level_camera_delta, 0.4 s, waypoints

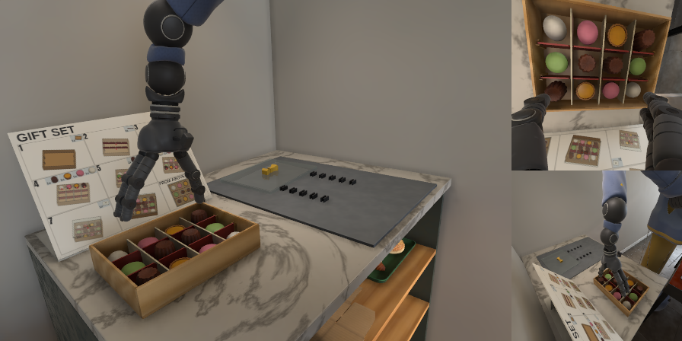R -214 261 633, -12 98 -13, -69 -17 -70, 152, tips 0 -92 176, 15 91 178, -15 90 179. Base. Camera 1225, -2 30 95, 100 6 0

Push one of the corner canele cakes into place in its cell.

R496524496499500502500t500500501i500499500m500499500 B500500500
